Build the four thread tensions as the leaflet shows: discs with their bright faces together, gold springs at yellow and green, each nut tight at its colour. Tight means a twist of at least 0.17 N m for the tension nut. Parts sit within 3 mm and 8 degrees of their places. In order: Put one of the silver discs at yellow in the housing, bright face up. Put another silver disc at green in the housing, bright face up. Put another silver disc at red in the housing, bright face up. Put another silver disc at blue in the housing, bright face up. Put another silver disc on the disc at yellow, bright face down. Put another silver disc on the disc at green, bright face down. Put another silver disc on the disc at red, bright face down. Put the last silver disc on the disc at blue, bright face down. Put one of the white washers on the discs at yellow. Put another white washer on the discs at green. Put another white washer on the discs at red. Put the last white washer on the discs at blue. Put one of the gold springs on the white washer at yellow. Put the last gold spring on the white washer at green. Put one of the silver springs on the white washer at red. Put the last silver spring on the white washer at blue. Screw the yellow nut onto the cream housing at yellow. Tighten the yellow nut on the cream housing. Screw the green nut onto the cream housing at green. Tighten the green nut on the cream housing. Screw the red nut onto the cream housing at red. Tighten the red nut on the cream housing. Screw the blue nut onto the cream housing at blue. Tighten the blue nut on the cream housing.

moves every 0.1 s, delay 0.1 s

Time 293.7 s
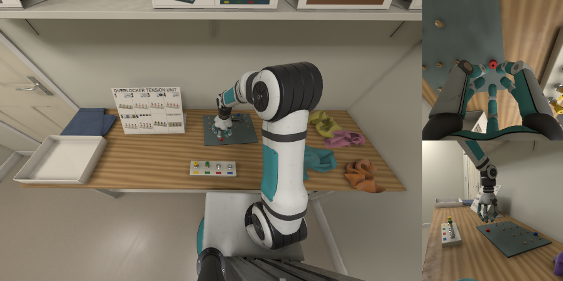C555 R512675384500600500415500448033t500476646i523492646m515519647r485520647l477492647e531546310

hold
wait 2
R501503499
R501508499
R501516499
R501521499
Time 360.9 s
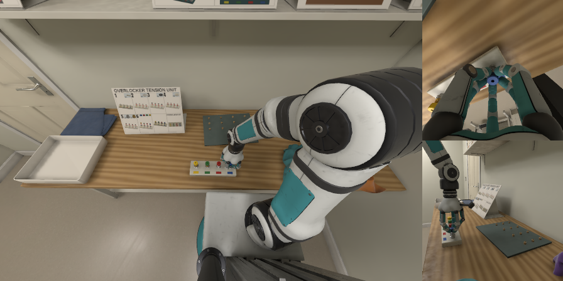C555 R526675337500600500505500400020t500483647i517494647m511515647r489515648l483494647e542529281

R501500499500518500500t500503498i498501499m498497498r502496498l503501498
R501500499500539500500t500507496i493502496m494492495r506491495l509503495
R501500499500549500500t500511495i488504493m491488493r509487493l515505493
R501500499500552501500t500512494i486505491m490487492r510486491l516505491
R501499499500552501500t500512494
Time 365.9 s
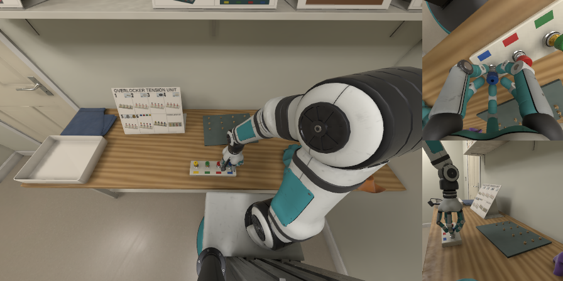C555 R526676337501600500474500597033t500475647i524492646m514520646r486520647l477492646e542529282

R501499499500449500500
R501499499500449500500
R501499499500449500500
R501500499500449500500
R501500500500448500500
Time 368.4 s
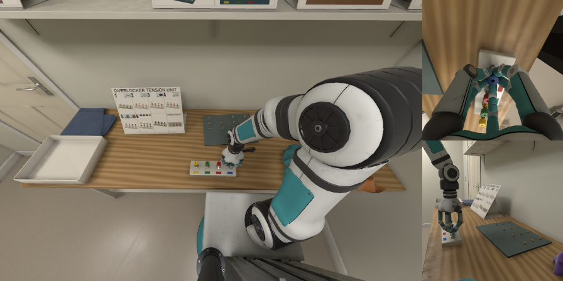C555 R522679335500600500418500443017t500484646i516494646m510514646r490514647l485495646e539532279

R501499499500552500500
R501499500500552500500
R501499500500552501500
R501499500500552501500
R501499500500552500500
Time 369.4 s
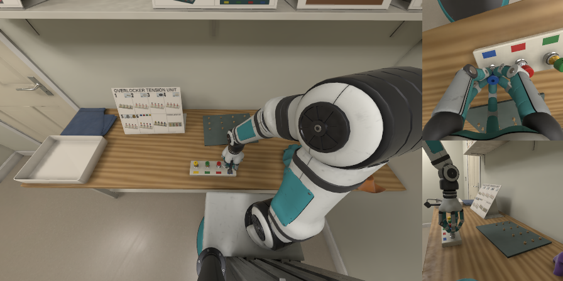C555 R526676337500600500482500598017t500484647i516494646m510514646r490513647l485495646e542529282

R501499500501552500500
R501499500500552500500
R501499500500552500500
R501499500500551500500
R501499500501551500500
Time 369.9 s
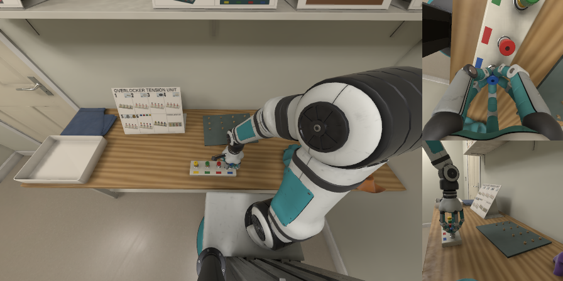C555 R526676337501600499579500561017t500484647i516494646m510514646r490513647l484495646e542529282

R501499500501552500500
R501499500500552500500
R501499500500552500500
R501499500501552500500i487507492m493489493r510487491
R501499500501552500500
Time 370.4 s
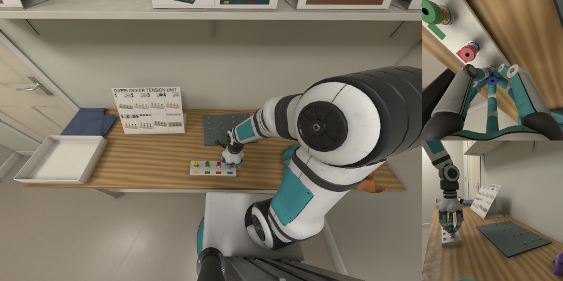C555 R526676337500600499597499477017t500484647i516495646m509514646r489513647l484495647e542529282

R501499500500552500500
R501499500500552500500i487506492r509487491
R502499500500537500500t500505497i494503496m497495497r504494496l507502496
R501499499500515500500t500499500i500500501m499500500r500499500l500499500
R501499499500502500500i501500500m500501500r500501500
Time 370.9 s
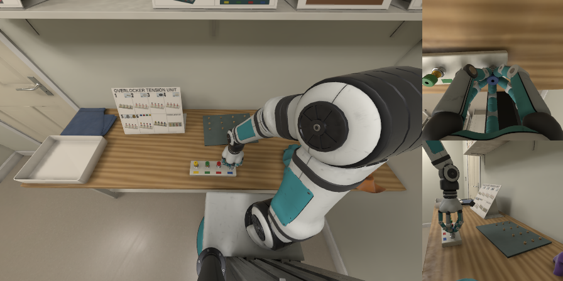C555 R526676337500600499549500413018t500483646i516494646m510515646r489514647l484495647e542529282

R501499499500497500500t500499500l499500500
R501500500500484500500i501500499m501500499r500500499l499500499
R501500500500464500500t500499499i501500499m501501499r499501499
R501500499500452500500t500495500i505498500m504504500r497505500l495498500
R501499499500449500500t500494500m504505501r497506499l493498500
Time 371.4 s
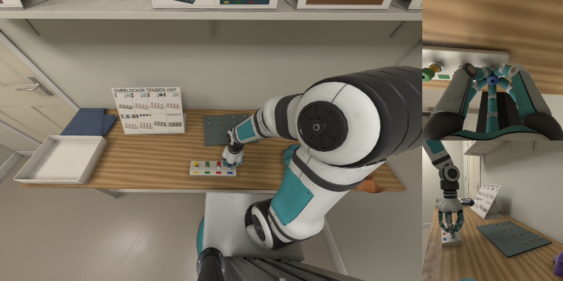C555 R526676337500600499577499436023t500481646i518494646m511516645r488516647l482494646e542529282

R501499499500448501500r498504500l495499500
R501499499500448501500i502499500m501501501
R501500499500449500500
R501500500500449500500i501500500
R501499500500449500500
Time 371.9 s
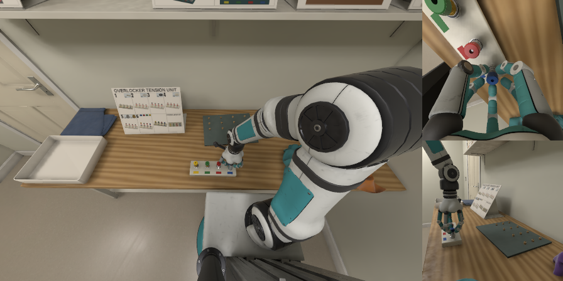C555 R526676337500600500592500538033t500476647i523492646m514520647r485520647l476493646e542529282

R501499499500448500500
R501499499500448500500
R501499499500449501500
R501500499500449501500
R501500500500449500500
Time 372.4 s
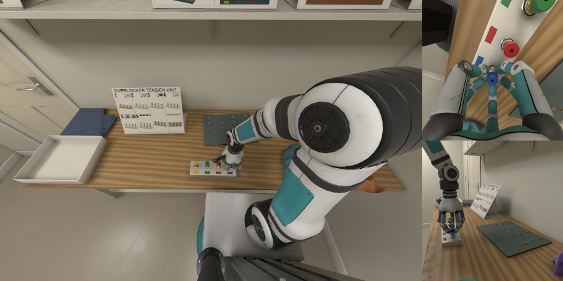C555 R526676337500600500529500596033t500476647i523492646m514520647r485520647l476493646e542529282

R501499500500449500500
R501499499500448500500
R501499499500448500500
R501499500500449500500
R501500500500449500500
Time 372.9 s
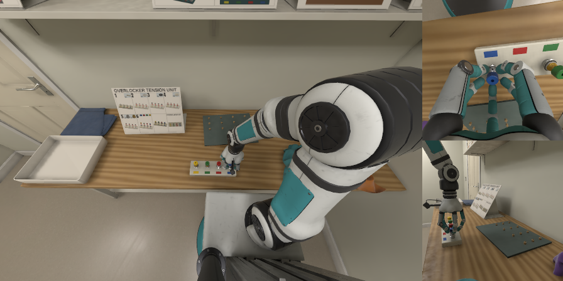C555 R526676337500600500436500577033t500476647i523492646m514520647r485520647l476493646e542529282

R501500499500449500500
R501499499500449500500
R501499499500448500500
R501499500500448500500
R501499500500449500500m500499500
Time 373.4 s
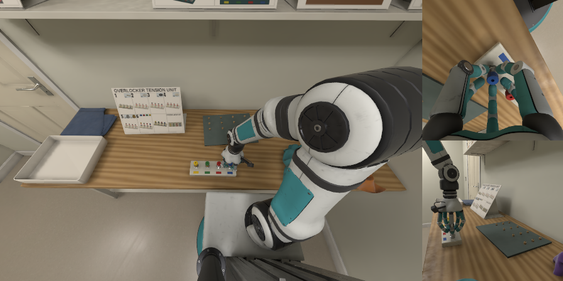C555 R526676337500600500401500489033t500476647i523492646m514520647r485520647l476493646e542529282

R501500499500449500500t500504500i497501500m498496500r502497500l503501500
R501500499500449501500t500505500i496502500m497495500r503496500l504501500
R502499499500462501500t500505500m496496500r503496500l504501500
R502499499501483500500t500505500i496502500m496495500r503495500l505501500
Rt500505500i496501500m496495500r503495500l505501500
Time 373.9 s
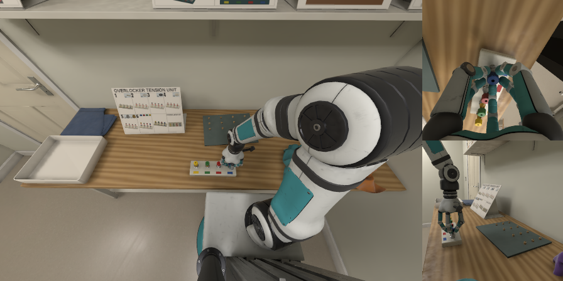C556 R526676337500600500441499420023t500481647i520494646m511516647r488517647l480494646e542529282

R500499500500500500500t500505500i495501500m499499499r503495500l505501500
Rt500500499i495501500r501499499l505502500
R501500500t500504498i497501498m496494497r503496497l503501498
R501500500500513500500t500508495i490503494m491488493r507490493l509503494
R501500499500533500500t500513493i484505489m487482489r511484489l515505490
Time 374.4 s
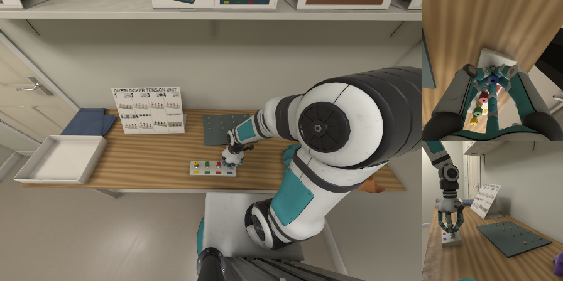C555 R526676337500600500439500421019t500483647i517495647m511515647r489515647l483495647e542529282

R501499500500546500500t500515492i481506488m486481486r513482487l519506488
R501499500500549500500r512483488
R501499500500549500500i482507489
R501499500501549500500m487482487
R501499500501549500500
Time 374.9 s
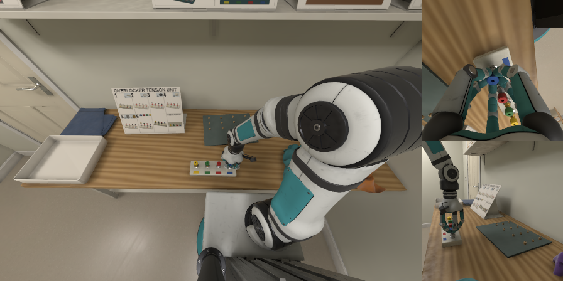C555 R526676337500600500400500495017t500484646i516494646m510514647r490513646l484495646e542529282

R501499500500549500500
R501499500500549500500
R501499500500549500500
R501499500500549500500
R501499500500549500500i482508488l518505489
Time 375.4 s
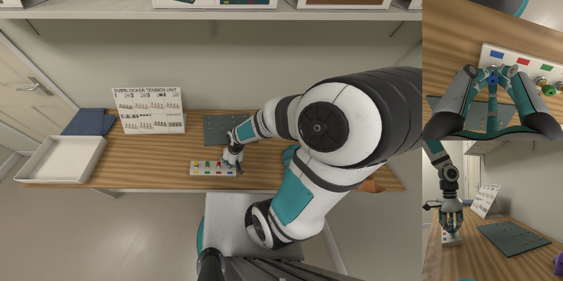C555 R526676337500600500437500578017t500484647i516494646m510513647r491513646l484495646e542529282

R501499500501549500500
R501499500501549500500
R501499500500541500500
R501499500500530500500
R501499500500524500500
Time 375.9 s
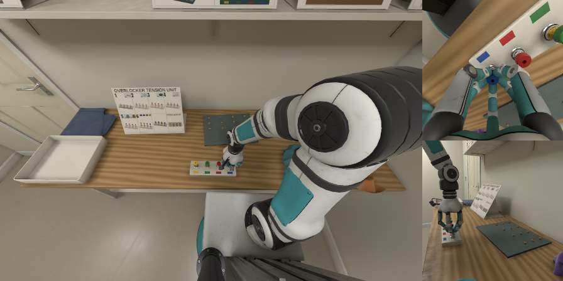C555 R526676337501600500516500599017t500483647i516494646m510513647r491514646l484495646e542529282

R501499500500522500500i482509488m485483487r510483489l518504489
R501499500500521500500
R501499500501521500500i483510488r509482489l518502489
R501499500501522500500
R501499500500522500500
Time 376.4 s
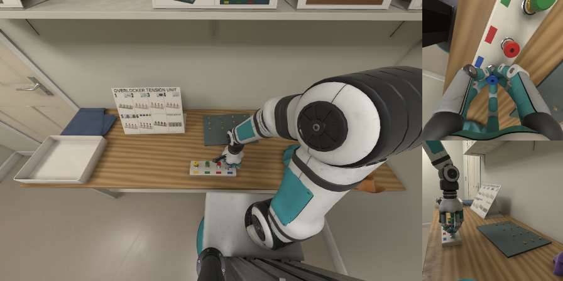C555 R526676337501600500555500584017t500483647i516494646m511512647r491514647l484496646e542529282

R501499500500522500500
R501499500500522500500i483511488m484485487r508482488l519501489
R501499500500521500500
R501499500500521500500m483485487l519499489
R501499500500522500500i484512488r507481488
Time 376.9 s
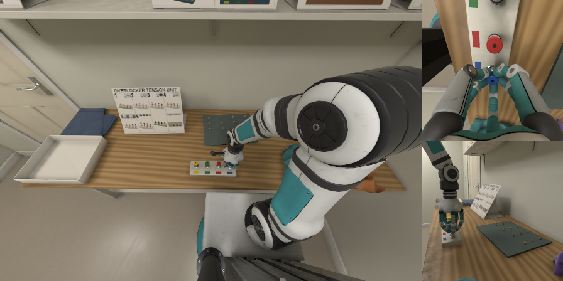C555 R526676337501600500584500555017t500483647i515494646m511512647r492514646l484496646e542529283

R501499500501522500500
R501499500501522500500
R501499500500522500500i484513489m482487488r506480489l520498489
R501499500500522500500
R501499500500522500500i485515489r504480489l521497489
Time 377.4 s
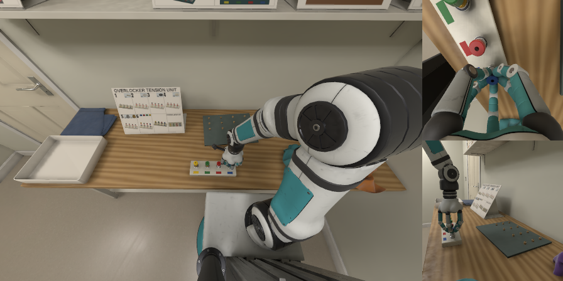C555 R526676337501600500599499517016t500483647i515493646m511511647r492514647l484496646e542529283

R501499500500517501500
Rt501515491i485516488m480488487r503478488l521496488
hold
hold
Rt501515491i486516488m479489487
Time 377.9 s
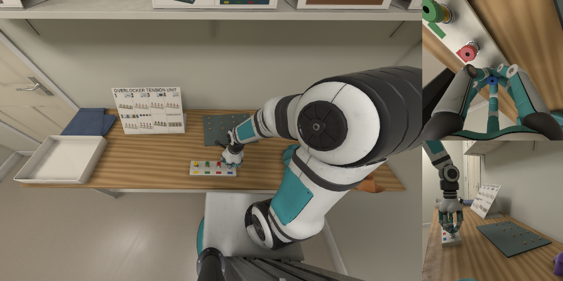C555 R526676337500600500600500499016t500484647i515493646m511511647r492515647l484495646e542529283

Rt501515491r502477488
hold
hold
Rt501508496i492506495m491493495r504490495l511500495
Rt500501500i500499500m500499500r501500500l500501500
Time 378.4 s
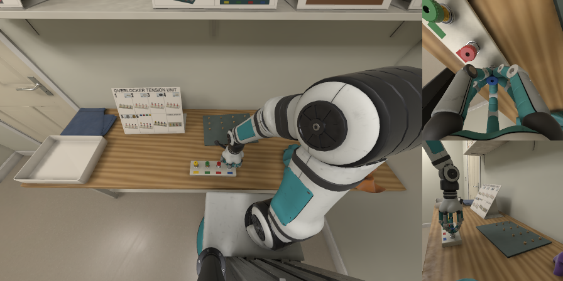C555 R526676337500600500600500499017t500483647i515494646m511511647r492515647l484494646e542529283

Rt500499500m500501500r500501500l499500500
Ri501500500m500501500r499500500
Rt500499499m499501499r499500499l500499499
Ri501501499m500501499r498500499l500499499
Rt500496499i505500499m502505499r496503499l496498499
R501499499t500494500i507499500m504509499r493505500l493497500
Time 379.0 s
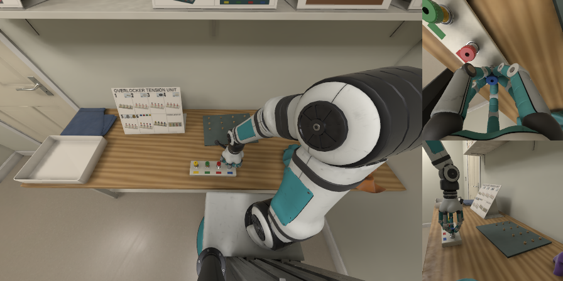C555 R526676337500600500600500498022t500481647i517493646m513513647r491517647l481494646e542529282

Rt500495500m502507500r495503500l494498500
Ri503500501m501504500l498500500
Rl500501500
hold
Ri501500500
Rm499500500
hold
R501497499t500496500i504499500m502503500r498503500l496499500
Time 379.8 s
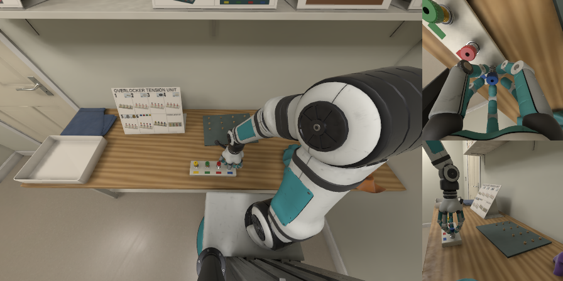C555 R526676337500600500600500498033t500475646i523492646m514520646r486520646l476493646e542529282

R501493499t500492500i507498500m505506500r495506500l493497500
R501485499t500490500i510497500m506508500r494508500l491497500
R501476500
R501467500
R501460499
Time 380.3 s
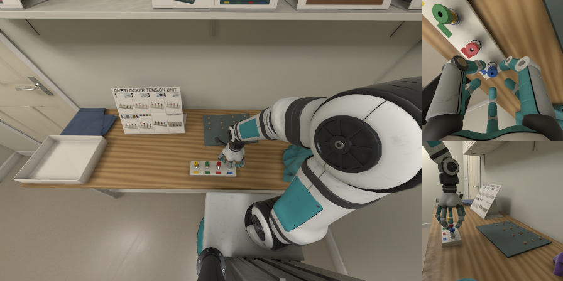C555 R522669335500600500600500499053t500465646i533489646m520528646r480528646l467490646e542530270

R501459499
R501464500
R501472500
R501481500
R501488500
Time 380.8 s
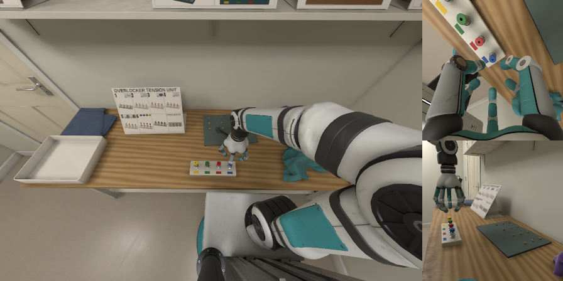C555 R526648337500600500600500498054t500465646i534489646m521528646r479529646l467489646e549527257

R501494500
R501497500
hold
hold
hold
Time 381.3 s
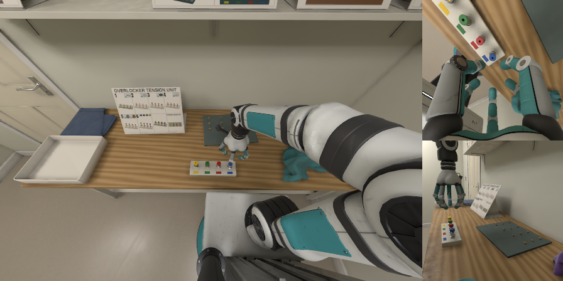C555 R526647337500600500600500498054t500465646i534489646m521528646r479529646l467489646e549527256

hold
hold
hold
hold
hold
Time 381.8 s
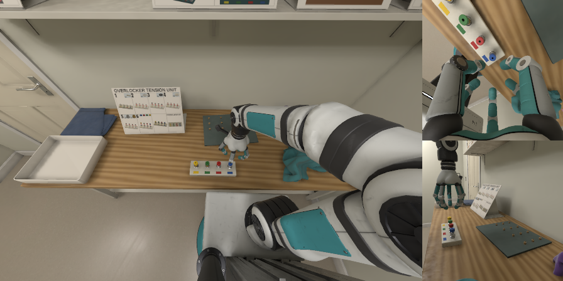C555 R526647337500600500600500498054t500465646i534489646m521528646r479529646l467489646e549527256

done
